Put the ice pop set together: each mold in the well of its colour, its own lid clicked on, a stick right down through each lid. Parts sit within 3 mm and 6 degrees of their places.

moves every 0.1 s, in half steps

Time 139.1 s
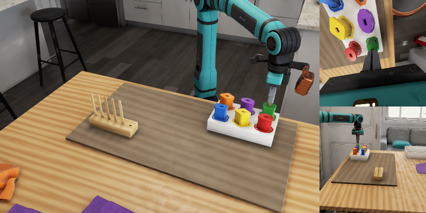C537 R597667473501600500545500590002

R501510503500500500516
hold
hold
hold
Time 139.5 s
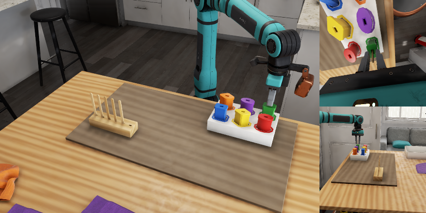C537 R597668473500600500545500590018

R498486504
R499468502
R496444503
R492420503
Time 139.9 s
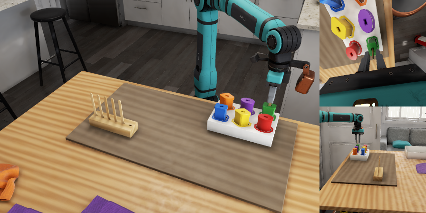C537 R597665473501600500545500590018

R470408503
R435410501
R399424502500500500512
R371440504
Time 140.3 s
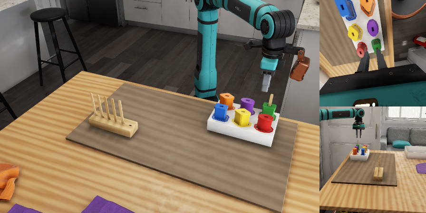C537 R588651472501600500545500590030

R356454503
R349466504
R345474502
R343480503
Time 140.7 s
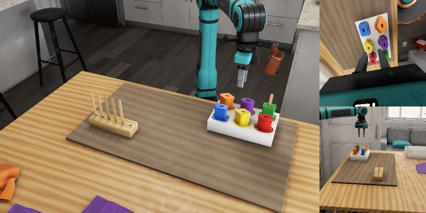C537 R566646473501600500545500590030

R343484503
R341488502
R341492502
R341496502
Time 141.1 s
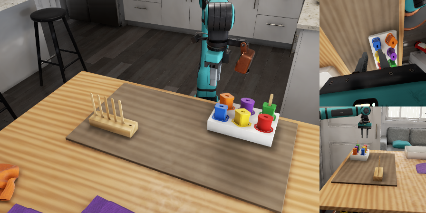C537 R542644473502600500544500590030

R341498502
R341500502
R341502502
R341506502
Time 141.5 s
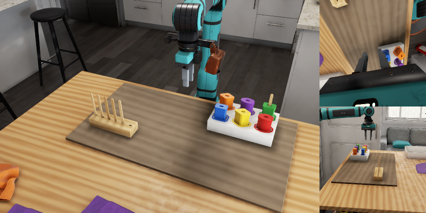C537 R518644473502600500544500590030

R341508502
R341510502
R341514502
R341518502
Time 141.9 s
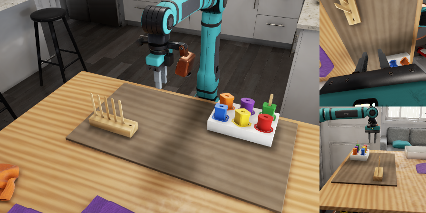C537 R495646473502600500545500590030

R343522501
R343528501501500503500
R352534501
R363540502
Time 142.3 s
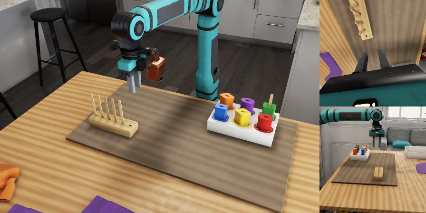C537 R472650474501600500545500590030

R390544502
R423542502
R455536500
R479526501
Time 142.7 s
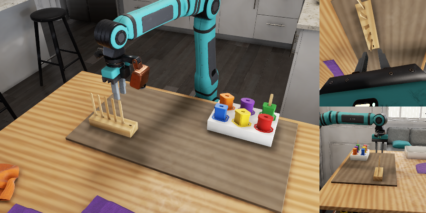C537 R460656474501600500544500590030

hold
R497508501
hold
hold
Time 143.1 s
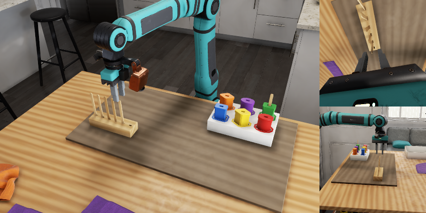C537 R459658474500600500544500590030

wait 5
R504498502
hold
hold
R502512501
R504526500
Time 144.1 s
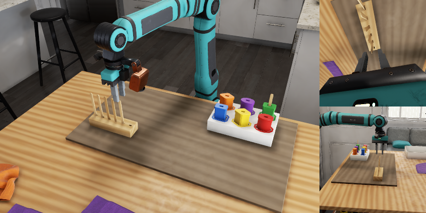C537 R459658474500600500544500590030

R504542500
R504548500
R502542501
R501532503
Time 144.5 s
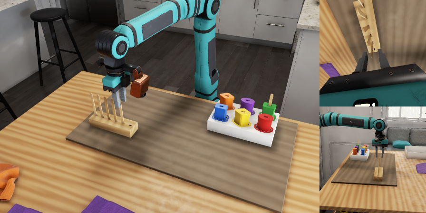C537 R460664473500600500545500590030

R501520503
R501512503
hold
hold
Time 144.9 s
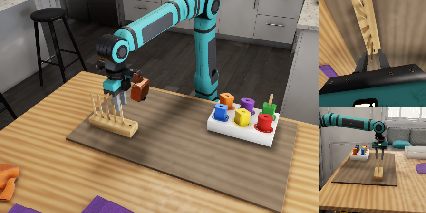C537 R460668474500600500544500590030

hold
R502498501499500502470
hold
hold
hold
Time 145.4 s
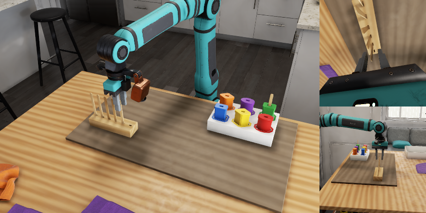C537 R460668473500600500544500590027

hold
hold
R502486501
R501470503
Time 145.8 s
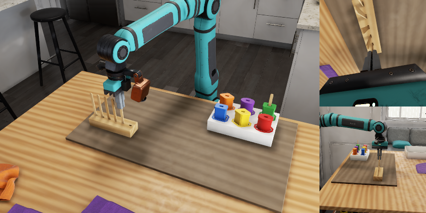C537 R460668473500600500544500590002

R504448502
R511428501
R535416497
R571410492
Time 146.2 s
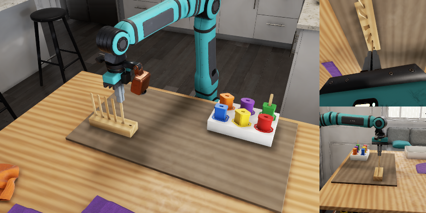C537 R460661473500600500545500590002

R604414488
R630424486
R644436484
R650444485
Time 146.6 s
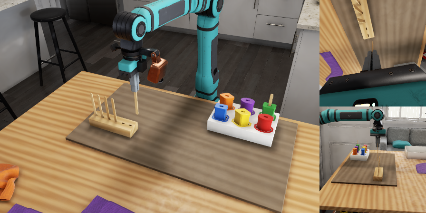C537 R475649471499600500544500590002

R655452485
R656458483
R657462484
R657466484
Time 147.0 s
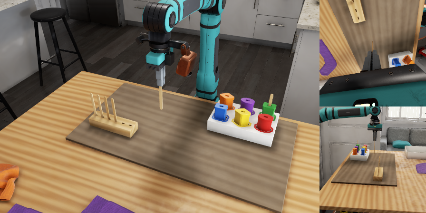C537 R501641468499600500544501590002

R660468483
R660470483
R660474483
R660478483
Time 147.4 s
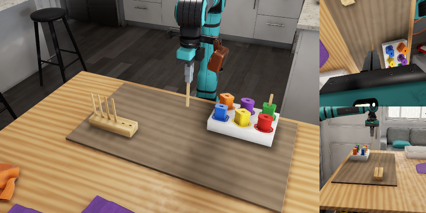C537 R524637465499600500544501590002

R660482483
R660484483
R662486484
R662490484
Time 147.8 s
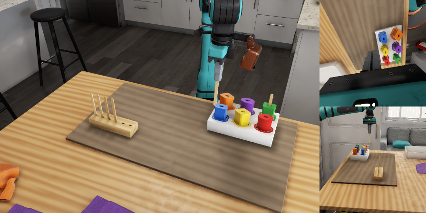C537 R548634461499600500545501590002

R663494482
R663500482
R656510483
R646520485
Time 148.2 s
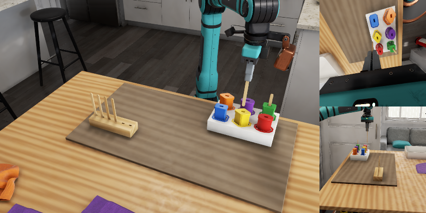C537 R569634459499600500544501590002

R622528488
R588532492
R554532495
R528524498
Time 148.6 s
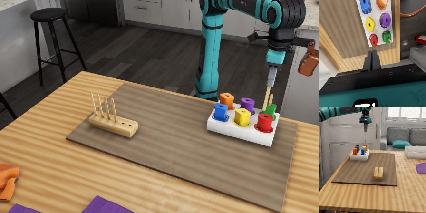C537 R588639456499600500544500590002

R511516501
R504508502
hold
hold
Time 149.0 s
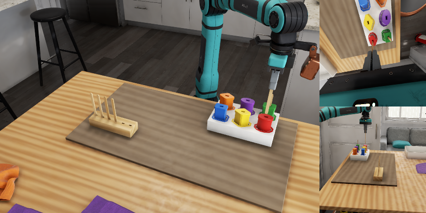C537 R589641456500600500544500590002

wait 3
R498498504
R497498505
hold
hold
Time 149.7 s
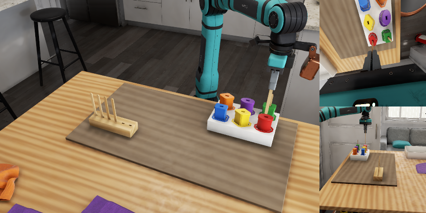C537 R589641456500600500544500590002

hold
hold
R501510503
R504522502500498500500
R504528502
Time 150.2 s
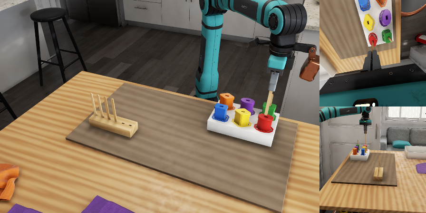C537 R589643456500600500544500590002

R501528503
R500526504
R498532504
R499550502
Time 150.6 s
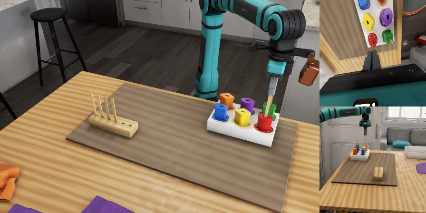C537 R589647456500600500544500590002

R499572502
R499586502
R500594504
R500586504
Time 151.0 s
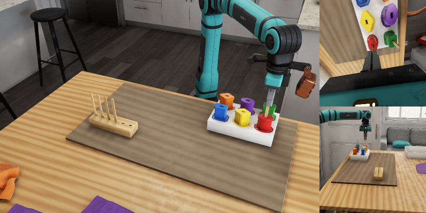C537 R589659456500600500544500590002

R500570504
R498550504
R499532502
R499518502
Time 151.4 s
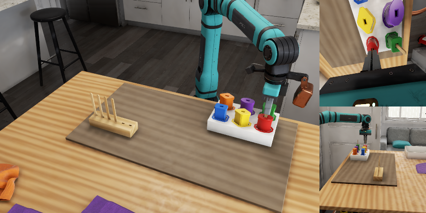C537 R589667456500600500544500590002

R501510503
hold
hold
R499508502501500498516
hold
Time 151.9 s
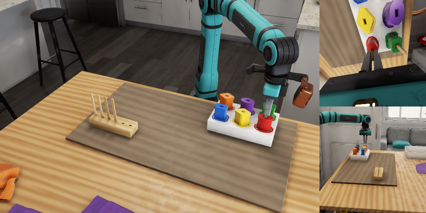C537 R589668456500600500544500590017

hold
R500496504
R500492504
R500478504
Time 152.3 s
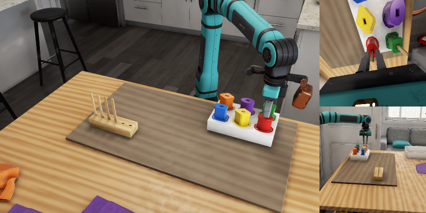C537 R589668456500600500544500590018

R498458504
R494430504
R484412505
R453408510
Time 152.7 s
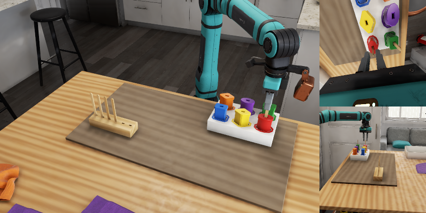C537 R588659456500600500544500590018

R417416515500500500512
R384432519
R364446522
R353460523
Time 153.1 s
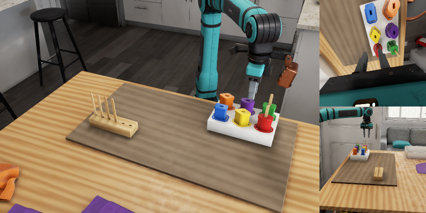C537 R572648459501600500544500590030

R347470525
R345478526
R345482526
R343486525
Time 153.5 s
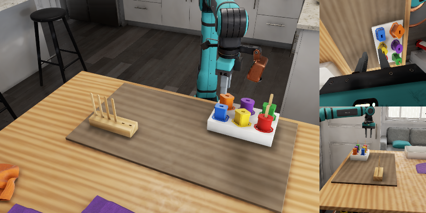C537 R552645462501600500544499590030

R343490525
R343494525
R343496525
R343498525
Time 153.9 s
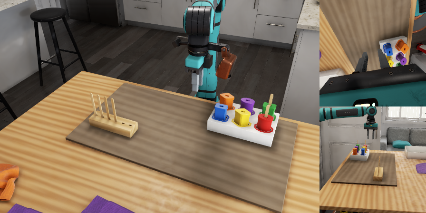C537 R526644466501600500544499590030

R341500524
R341504524
R343506525
R343510525
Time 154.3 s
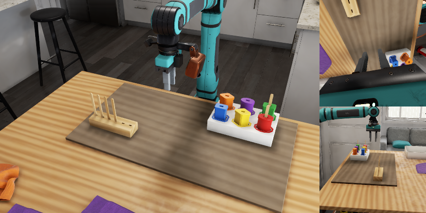C537 R502645469501600500544500590030

R343512525
R343516525
R343518525
R344524524
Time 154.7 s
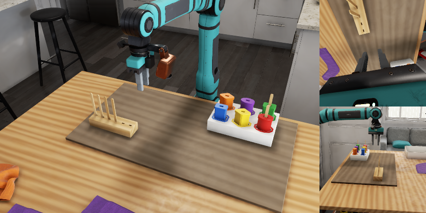C537 R479647473501600500544500590030

R346530523
R358538522
R376544521
R407544517
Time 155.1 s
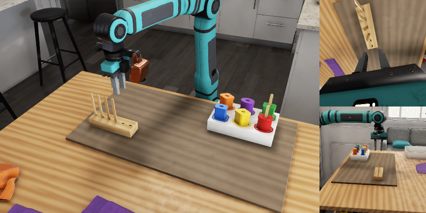C537 R458653476501600500544499590030

R439540510
R468530507
R486522502
hold
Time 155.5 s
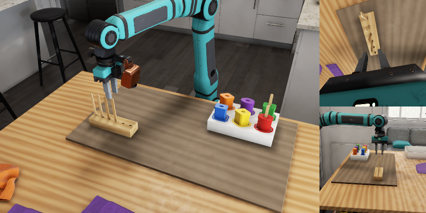C537 R452657477501600500544500590030

R500506500
hold
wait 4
R504498502
hold
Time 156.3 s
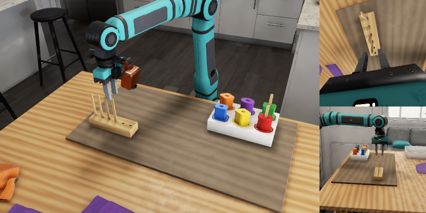C537 R452658477500600500544500590030

R504498500
hold
hold
hold
R502512501
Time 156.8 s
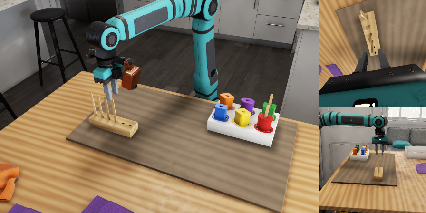C537 R453658477500600500544500590030

R502526501
R502540501499502502500
R502546501
R504542502
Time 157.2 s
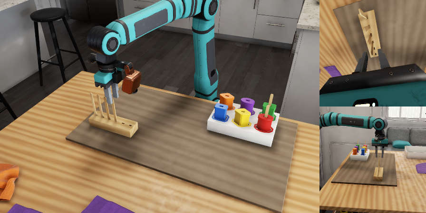C537 R453663477500600500544500590030

R502532501
R502522501
R502512501
hold
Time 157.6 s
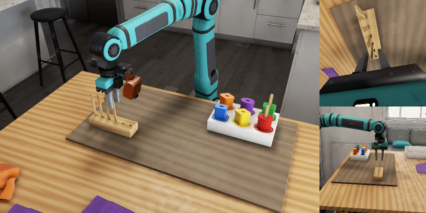C537 R453668477500600500544500590030

hold
hold
R501498503500500500470
hold
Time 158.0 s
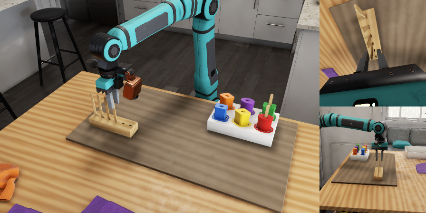C537 R453668477500600500544500590025

hold
R502498501
R502488501
R502472501
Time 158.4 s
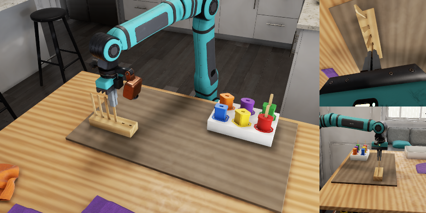C537 R453668477500600500544500590002

R504450502
R510430503
R532416502
R567410504
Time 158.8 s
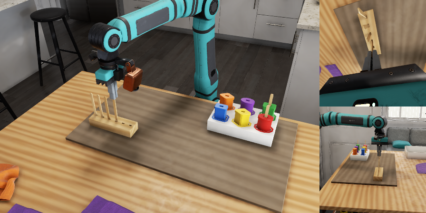C537 R455658477500600500544500590002

R601414507
R627422509
R640434509
R648444508
